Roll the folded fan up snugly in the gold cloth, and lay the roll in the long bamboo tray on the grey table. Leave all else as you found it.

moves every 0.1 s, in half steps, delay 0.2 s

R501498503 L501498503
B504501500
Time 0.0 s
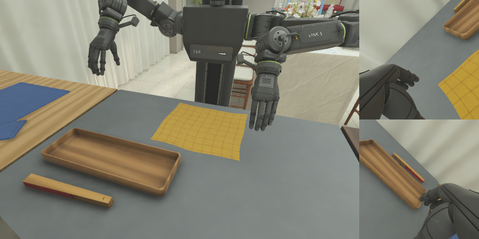C533 R440550416500600500469500405081t513490603i518589604m503590605r489590602l476588586e423488509 L550570372500600500531500595081t513510603i518411604m503410605r489410602l476412586e630521418

B515505500
R501500498 B529510500
B541513500
B547515500
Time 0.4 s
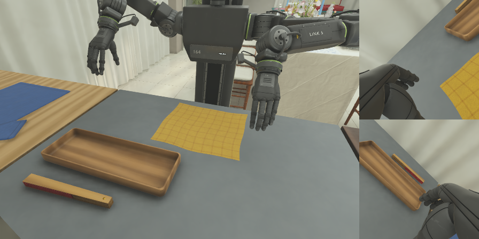C533 R440550414500600500469500405081t513490603i518589604m503590605r489590602l476588586e423488506 L550569369500600499531501595081t513510603i518411604m503410605r489410602l476412586e630521415

B547515500
L501498503 B540513500
B528509500
B513504500
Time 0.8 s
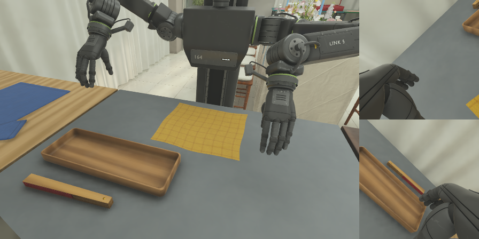C533 R440551392500600501469501405081t513490603i518589604m503590605r489590602l476588586e423488487 L550571348500600501531499595081t513510603i518411604m503410605r489410602l476412586e630521396

hold
hold
hold
hold
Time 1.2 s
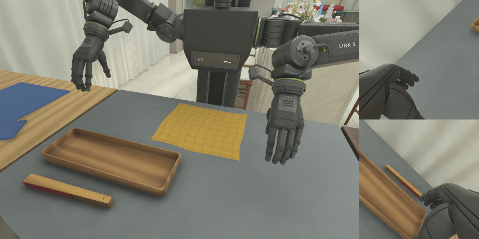C533 R440550388500600500469500405081t513490603i518589604m503590605r489590602l476588586e423488480 L550570343500600500531500595081t513510603i518411604m503410605r489410602l476412586e630521389

hold
hold
hold
hold
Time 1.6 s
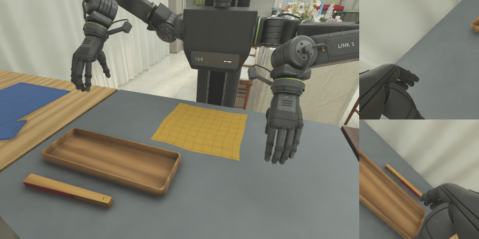C533 R440550387500600500469500405081t513490603i518589604m503590605r489590602l476588586e423488480 L550571343500600500531500595081t513510603i518411604m503410605r489410602l476412586e630521389

hold
hold
hold
R494496506500502500500
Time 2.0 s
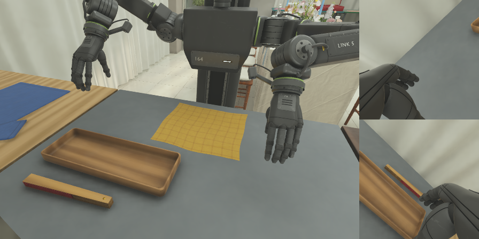C533 R440550388500600500469500405081t513490603i518589604m503590605r489590602l476588586e423488480 L550570343500600500531500595081t513510603i518411604m503410605r489410602l476412586e630521389

R483492510499504502500
R468488519498508503500e499500523
R452484528497512505500e498500535
R437482537495518504500e498502549
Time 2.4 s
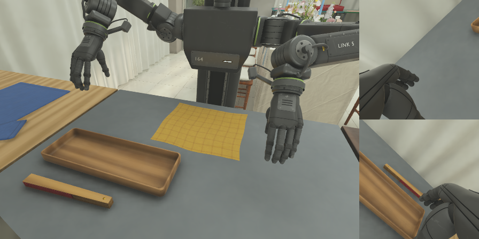C533 R439550388500600500468500405081t513490603i518589604m503590605r489590602l476588586e423488480 L550570343500600500531500595081t513510603i518411604m503410605r489410602l476412586e630521389

R425480546495522504500e496508560
R416482557494524501500e495516569
R413484564494526501500e494522576
R413490572494526498500e494532580
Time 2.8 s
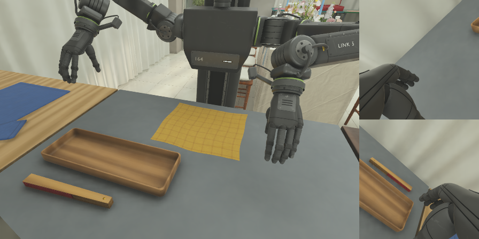C533 R429547394498600497459497409081t513490603i518589604m503590605r489590602l476588586e422489488 L550570343500600500531500595081t513510603i518411604m503410605r489410602l476412586e630521389

R418500575493526496500
R428510574493524493500
R438522569495522489500e489566570
R455534559496518488500e487576559
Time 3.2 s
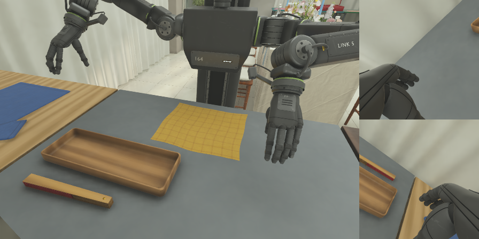C533 R415546405499600494447494416081t513490603i518589604m503590605r489590602l476588586e421494501 L550570343500600500531500595081t513510603i518411604m503410605r489410602l476412586e630521389

R473544547496512485500e484588545
R491550530497506483500e483592529
R509552511497500483500e479594513
R526550494498494484500e477592494
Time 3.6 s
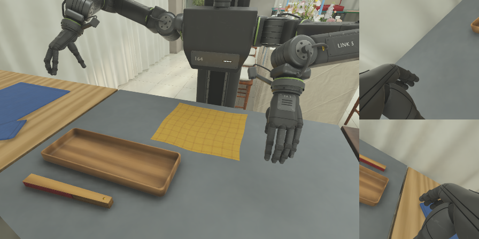C533 R408551414506599490439496421081t513490603i518589604m503590605r489590602l476588586e420505512 L550570343500600500531500595081t513510603i518411604m503410605r489410602l476412586e630521389

R542544478501488488500e475584476
R551538467501482491500e475572462
R559528460502478497500e476560450
R562518455503476499500e479544445
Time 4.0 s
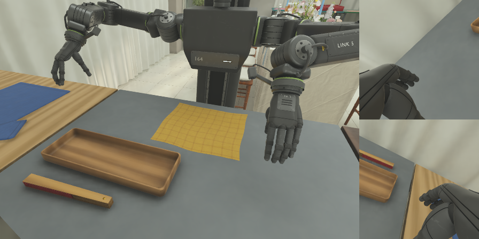C533 R411559413515598489441500419081t513490603i518589604m503590605r489590602l476588586e417519513 L550570343500600500531500595081t513510603i518411604m503410605r489410602l476412586e630521389

R565510454504474505500
R561502457504474508500
R556496460504476512500
R547492466504478515500
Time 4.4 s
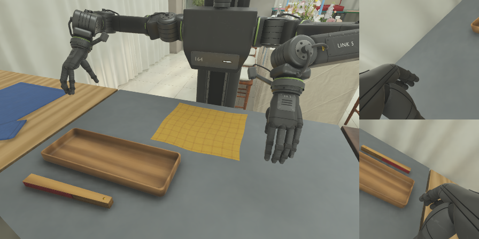C533 R421563406516598493452502412081t513490603i518589604m503590605r489590602l476588586e413527505 L550570343500600500531500595081t513510603i518411604m503410605r489410602l476412586e630521389

R540488474504482515500
R532488478504484515500
R524486482504486515500
R519488486503488514500
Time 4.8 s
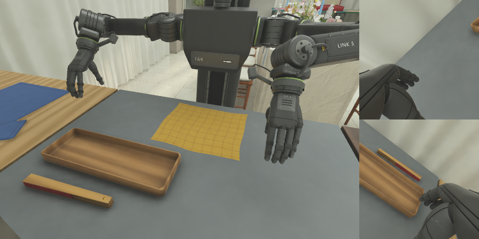C533 R428562400509600497463501407081t513490603i518589604m503590605r489590602l476588586e411531496 L550570343500600500531500595081t513510603i518411604m503410605r489410602l476412586e630521389

R514488490502492511500
R511492495502494508500
hold
hold
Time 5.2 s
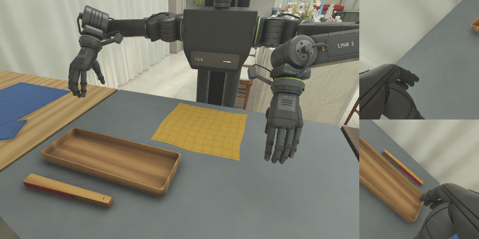C533 R431560398502600500469500405081t513490603i518589604m503590605r489590602l476588586e411532490 L550570343500600500531500595081t513510603i518411604m503410605r489410602l476412586e630521389

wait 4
R501498503
hold
hold
R502506475500498500500t500505501i500495501m500495500r500495500l500497502
R504516445500496500500t500510501i500490501m500489500r500489500l500492504
R505530407500494500500t500511501i500488501m500488500r500488500l500491504
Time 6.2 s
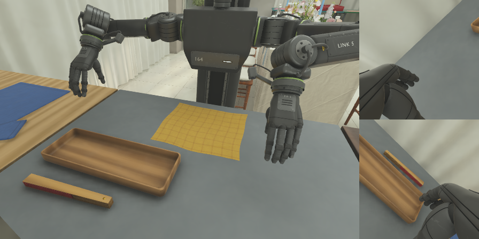C533 R431559398500600500470500405081t513490603i518589604m503590605r489590602l476588586e411532489 L550570343500600500531500595081t513510603i518411604m503410605r489410602l476412586e630521389

R505540382500492500500t500512500i500488500m500488500r500488500l501491504e511524391
R505544368499490502500t500512500i500489500m500488500r500488500l501492502
R505544361499490502500t500505500i500499500m500496500r500495500l500493502
R506544359499490502500t501516499i500492500m500495500r500494500l500492501
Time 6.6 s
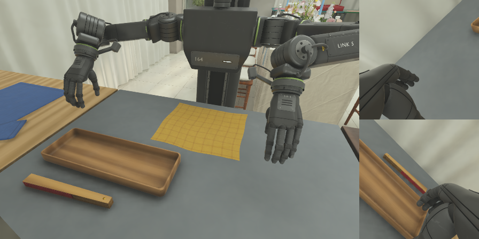C533 R431564383501600501473501404059t513503605i518574606m503576605r490575602l477578591e411536477 L550570343500600500531500595081t513510603i518411604m503410605r489410602l476412586e630521389

R506544359499490502500t500502500i500498500r500498500l500498500
R506546359496490502500t500503500i500496500m500495500r500496500l500497500
R506546359496490502500t500508499i500495499r500498500
R506544359496490502500t502528493i500486498m500493499
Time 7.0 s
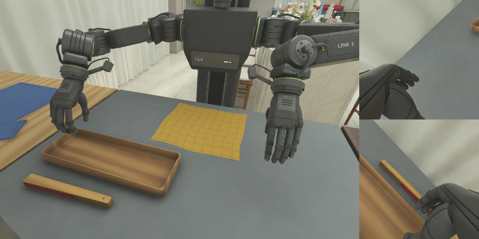C533 R432572361501600501479502402043t513514604i518568606m503569605r490569602l477570592e416540458 L550570343500600500531500595081t513510603i518411604m503410605r489410602l476412586e630522389

R505542364499490502500t500498500i500499500m500499500
R505536382
R504530409499494502500t499483503
R502518443i500503500
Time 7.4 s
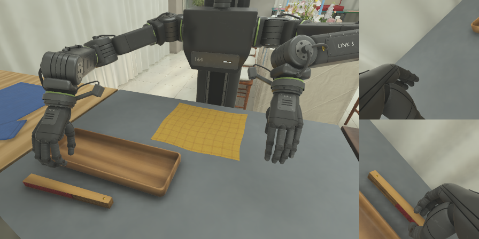C533 R432579338501600501484501401026t514525603i518561605m503565605r490567602l477569592e428543438 L550570343500600500531500595081t513510603i518411604m503410605r489410602l476412586e630521389

R501508474496498502500
hold
hold
hold
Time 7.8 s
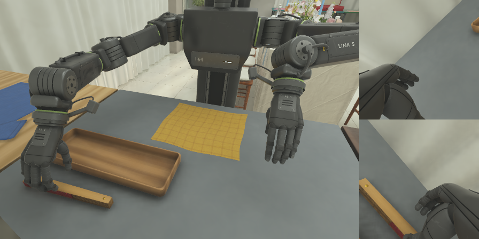C533 R432582328500600501486501401041t513512605i518566605m503566605r490567602l477569592e439542426 L550570343500600500531500595081t513510603i518411604m503410605r489410602l476412586e630521389

hold
R502520501
R503542499
R504560501
R504562501
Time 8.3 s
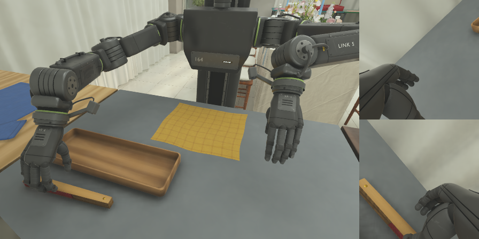C533 R432582328500600500486500401041t513512605i518566605m503566605r490567602l477569592e439542426 L550570343500600500531500595081t513510603i518411604m503410605r489410602l476412586e630521389

R503552502
R503538502
R501524503
R501512503
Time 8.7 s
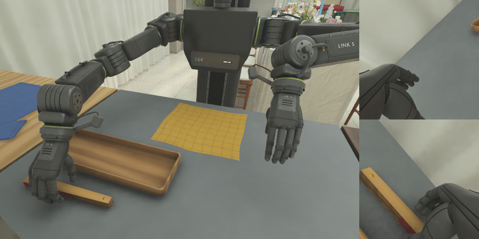C533 R433592328500600500486500401041t513512605i518566605m503566605r490567602l477569592e441547426 L550570343500600500531500595081t513510603i518411604m503410605r489410602l476412586e630522389

Rm500501500
hold
hold
R501502503t500506500i500495500m500495500r500494500l500495500
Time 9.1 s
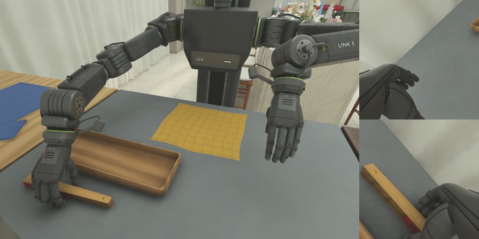C533 R433594328500600500486500401042t513512605i518566605m503566605r490567602l477569592e442548425 L551570343500600500531500595081t513510603i518411604m503410605r489410602l476412586e630521389

R501498503t500512500i500489500m500489500r500489500l500490500
R501496503i500488500m500488500r500488500l500489500
Rt500512500i500488500m500488500r500487500l500489500
Rt500510500i500495500m500495500r500494500l500495500
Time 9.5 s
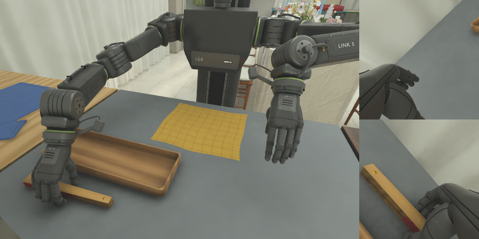C533 R433594328500600500486500401030t512517605i518560605m503560605r490560602l477562592e442548425 L550570343500600500531500595081t513510603i518411604m503410605r489410602l476412586e630522389

Rt500499500i500499500m500495500r500495500l500494500
Rt501505498i500497499m500499499r500496500l500495500
R499494502t501514495i500492497m500497498
R501478503t502523492i499488496m500496498
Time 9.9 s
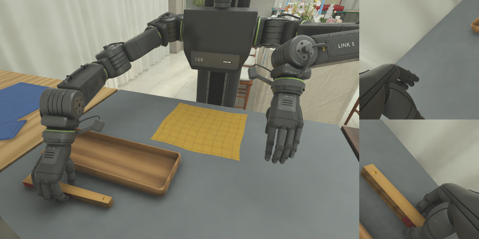C533 R433594328500600500486500401019t512522605i518555606m503553606r489551603l476553592e442547426 L550570343500600500531500595081t513510603i518411604m503410605r489410602l476412586e630522389

R501458503t502523492m500495498r500496498
R501438503i499487496m500494498r501494498l501499500
R499428504t501522492
R501428503r501496498
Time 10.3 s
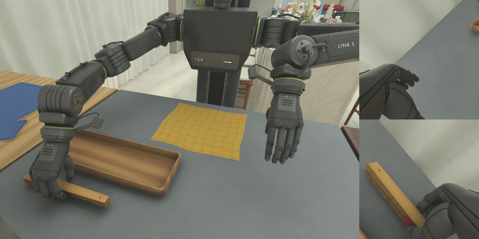C533 R433590328500600500486500401017t513524604i517554605m503552605r489550603l476550592e441547426 L550570343500600500531500595081t513510603i518411604m503410605r489410602l476412586e630521389

R501440503t500522492m501495498
R501460503
hold
hold
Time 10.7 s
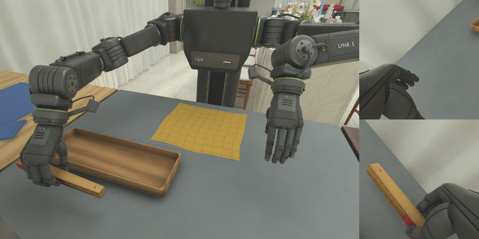C533 R433580328500600500486500401016t514524604i517554605m503552605r490549602l477549592e440542426 L550570343500600500531500595081t513510603i518411604m503410605r489410602l476412586e630521389

hold
Rt499522492r500497499
hold
B497501500
B487505500
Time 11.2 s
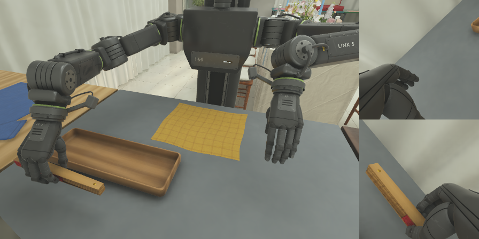C533 R433578328500600500486500401016t514524604i517554605m503552605r490549602l477549592e440541426 L550570343500600500531500595081t513510603i518411604m503410605r489410602l476412586e630521389

B474512500
B461518499
B451522499
Rt498521492 B444524499
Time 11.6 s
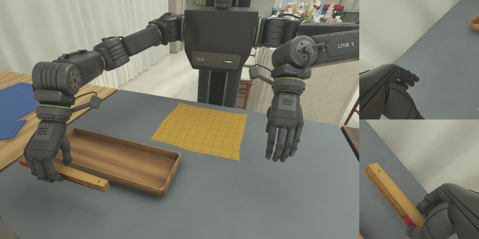C533 R435580331500600501486501401016t513524604i517554605m503552605r489549602l477549592e443541430 L553571346501600501531499595081t513510603i518411604m503410605r489410602l476412586e634521393

B442525499
B444524499
B450522499
B459518500
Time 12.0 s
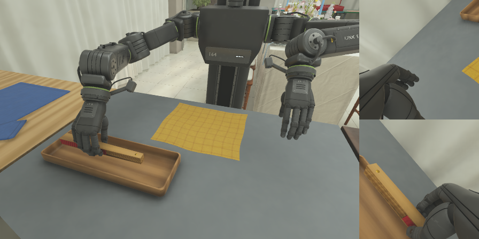C533 R452578350500600500486500401016t512524604i517554605m503552605r489550603l477549592e459541448 L569570365500600500531500595081t513510603i518411604m503410605r489410602l476412586e649521411

B472513500
R498502499 B486506500
hold
hold
